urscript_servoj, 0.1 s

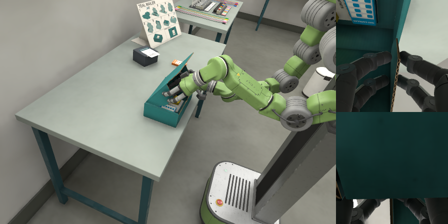R joints -35 -16 19 84 -85 -44 21, 575 -36 927, 100 -4 2, 4 100 3, 0, tips 19 -8 146, 18 5 146, -18 6 146, -18 -7 146. L joints -2 -41 75 78 21 -82 -61, 560 188 955, 68 1 -74, -5 100 -3, 6, tips 19 14 147, 18 -8 145, -18 -11 145, -18 11 146. Torso joints 720. Base. Camera 366 921 1506, 18 -74 -65, -93 -35 13
servoj([-0.6146, -0.2874, 0.3282, 1.4662, -1.4882, -0.7665, 0.3625]) # right
rq_move(255) # right
set_thumb([0.019, -0.008, 0.146]) # right
set_index([0.018, 0.005, 0.146]) # right
set_middle([-0.018, 0.006, 0.146]) # right
set_ring([-0.018, -0.007, 0.146]) # right
servoj([-0.0401, -0.7226, 1.3153, 1.3587, 0.3668, -1.4289, -1.0579]) # left
rq_move(242) # left
set_thumb([0.019, 0.014, 0.147]) # left
set_index([0.018, -0.008, 0.145]) # left
set_middle([-0.018, -0.011, 0.145]) # left
set_ring([-0.018, 0.011, 0.146]) # left
set_torso([0.720])
set_base([0.000, 0.000, 0.0000])

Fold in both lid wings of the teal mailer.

servoj([-0.6161, -0.2847, 0.3245, 1.4619, -1.4938, -0.7654, 0.3669]) # right
set_thumb([0.019, 0.014, 0.134]) # right
set_index([0.018, -0.022, 0.129]) # right
set_middle([-0.018, -0.024, 0.127]) # right
set_ring([-0.018, 0.025, 0.126]) # right
servoj([-0.0394, -0.7216, 1.3149, 1.3579, 0.3679, -1.4297, -1.0608]) # left
rq_move(180) # left
set_thumb([0.019, 0.031, 0.146]) # left
set_index([0.018, -0.026, 0.146]) # left
set_middle([-0.018, -0.028, 0.146]) # left
set_ring([-0.018, 0.030, 0.145]) # left
set_base([0.000, 0.000, 0.0003])
